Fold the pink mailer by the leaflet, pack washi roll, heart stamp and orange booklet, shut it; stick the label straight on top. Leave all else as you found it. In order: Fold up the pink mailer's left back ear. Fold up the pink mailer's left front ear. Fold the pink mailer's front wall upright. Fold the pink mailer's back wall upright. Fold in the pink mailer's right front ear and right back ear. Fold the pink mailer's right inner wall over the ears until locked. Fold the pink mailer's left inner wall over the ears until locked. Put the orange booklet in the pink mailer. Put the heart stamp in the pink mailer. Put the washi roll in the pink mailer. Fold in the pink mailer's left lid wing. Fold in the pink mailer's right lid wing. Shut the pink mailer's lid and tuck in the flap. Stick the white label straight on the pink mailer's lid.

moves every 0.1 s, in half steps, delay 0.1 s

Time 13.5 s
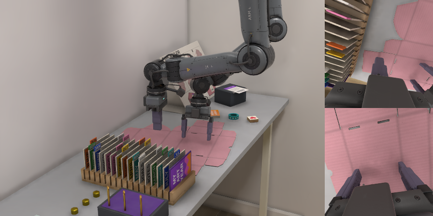C520 R528690669491597476406500533094e606586698 L490664629499600496533504594000e568587590

R509524498 L496590498
R509520498 L496590498
L496582498501500502500
L500550497
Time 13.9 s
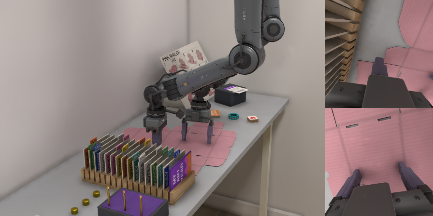C520 R529693668491597476406500533094e605586699 L489684630500600496533503594000e561587596

hold
hold
hold
hold
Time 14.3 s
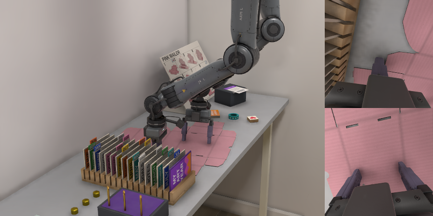C520 R529693668492597476406500533094e605586699 L489691629499600497533503594000e558588597

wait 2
L502500496
hold
L500498497
hold
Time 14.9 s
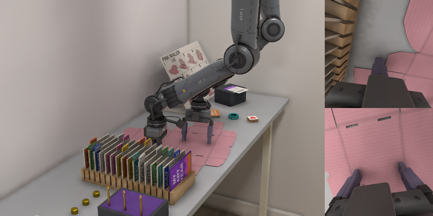C520 R529693668492597476406500533094e605586699 L489691629499600497533503594000e559588597

hold
L503514503
L506524511
L508518519
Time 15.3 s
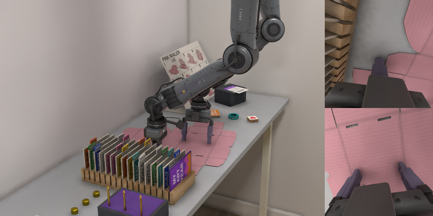C520 R529693668492597476406500533094e605586699 L489693630499600497533503594000e558588598

L509504521
L507494515503500497500
L507488512507500496500
L508474516518500493500
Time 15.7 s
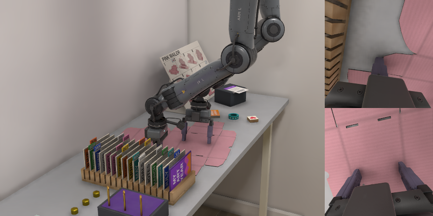C520 R529693668492597477406500533094e605586699 L490693632500600498533502595000e557588599

L509460521526502491500
L512456531528502490500
L517460540526500491500
L523474556
